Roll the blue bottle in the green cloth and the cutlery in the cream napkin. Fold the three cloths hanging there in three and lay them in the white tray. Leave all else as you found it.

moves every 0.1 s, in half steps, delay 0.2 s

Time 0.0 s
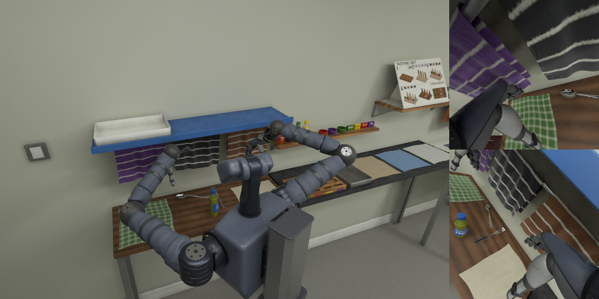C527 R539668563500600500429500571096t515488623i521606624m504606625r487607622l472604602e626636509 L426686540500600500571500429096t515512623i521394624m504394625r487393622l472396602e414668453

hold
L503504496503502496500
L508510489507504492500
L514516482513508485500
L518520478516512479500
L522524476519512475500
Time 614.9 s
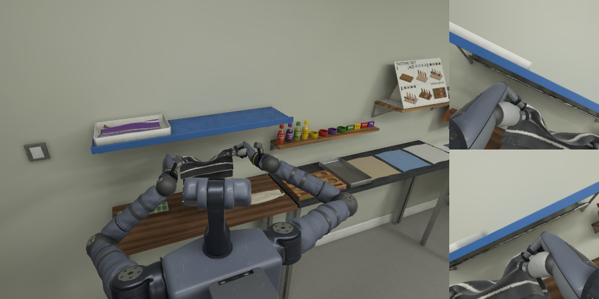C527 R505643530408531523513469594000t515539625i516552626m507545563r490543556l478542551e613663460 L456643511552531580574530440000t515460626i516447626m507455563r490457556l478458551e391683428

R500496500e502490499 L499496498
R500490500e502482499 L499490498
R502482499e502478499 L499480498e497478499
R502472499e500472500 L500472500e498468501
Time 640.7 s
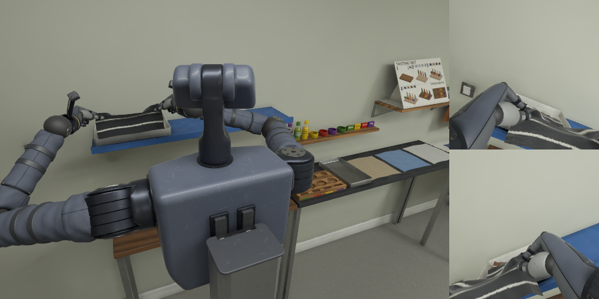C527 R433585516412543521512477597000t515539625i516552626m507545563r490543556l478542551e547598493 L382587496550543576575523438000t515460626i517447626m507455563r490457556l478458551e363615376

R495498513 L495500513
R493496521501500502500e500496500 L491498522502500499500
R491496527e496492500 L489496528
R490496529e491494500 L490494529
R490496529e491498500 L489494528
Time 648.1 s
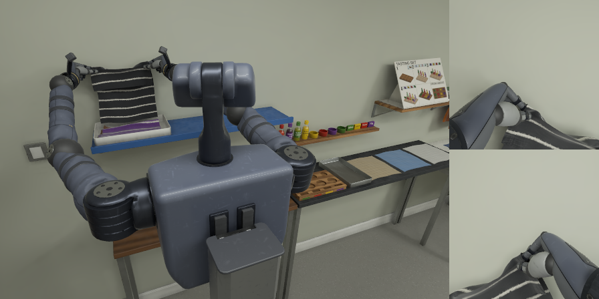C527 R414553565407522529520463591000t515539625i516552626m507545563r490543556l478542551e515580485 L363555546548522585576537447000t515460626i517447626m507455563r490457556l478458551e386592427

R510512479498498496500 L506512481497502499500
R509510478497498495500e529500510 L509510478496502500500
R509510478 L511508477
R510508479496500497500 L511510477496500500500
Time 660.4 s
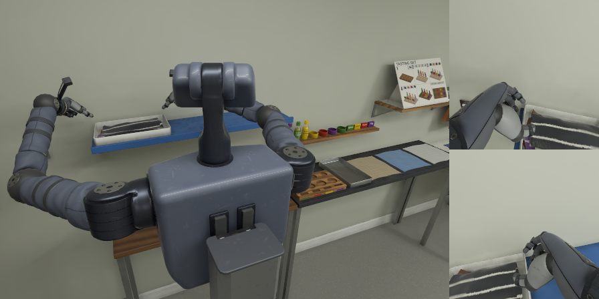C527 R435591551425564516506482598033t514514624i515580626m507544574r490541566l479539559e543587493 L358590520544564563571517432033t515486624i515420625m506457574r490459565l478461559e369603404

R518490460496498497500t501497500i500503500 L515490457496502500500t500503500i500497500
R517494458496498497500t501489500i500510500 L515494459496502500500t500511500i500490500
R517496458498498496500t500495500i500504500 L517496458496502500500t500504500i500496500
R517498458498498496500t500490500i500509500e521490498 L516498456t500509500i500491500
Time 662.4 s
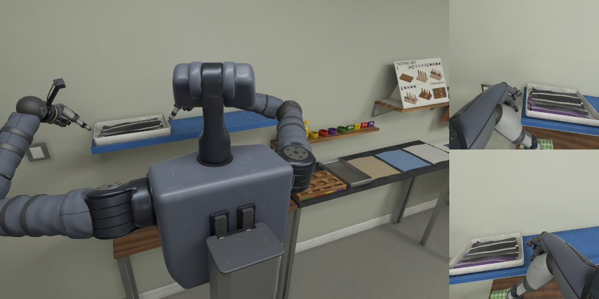C527 R449587516430570511502487599069t515488623i515601625m507544574r490541566l479539559e560583491 L371587485545570556569513428071t515512623i515397625m506457574r490459565l478461559e361602373

hold
hold
hold
hold
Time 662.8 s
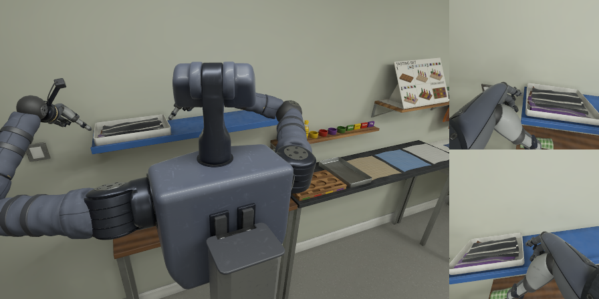C527 R449587515430570511502487599069t515488623i515601625m507544574r490541566l479539559e560583491 L371587485544570555569513428071t515512623i515396624m506457574r490459565l478461559e361602373

hold
hold
hold
hold
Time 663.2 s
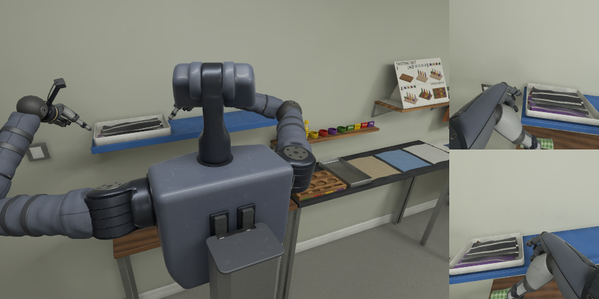C527 R449587515430570511502487599069t515488623i515601625m507544574r490541566l479539559e560583491 L371587485544570555569513428071t515512623i515396624m506457574r490459565l478461559e361602373

hold
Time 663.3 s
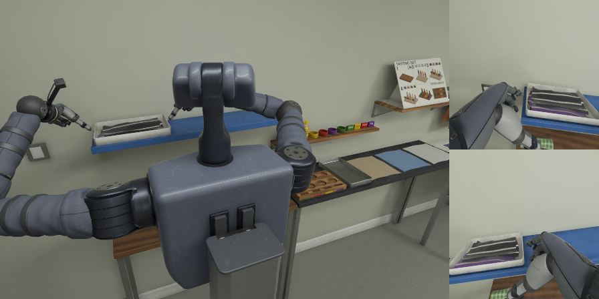C527 R449587515430570511502487599069t515488623i515601625m507544574r490541566l479539559e560583491 L371587485544570555569513428071t515512623i515396624m506457574r490459565l478461559e361602373

hold
hold
hold
hold
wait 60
done
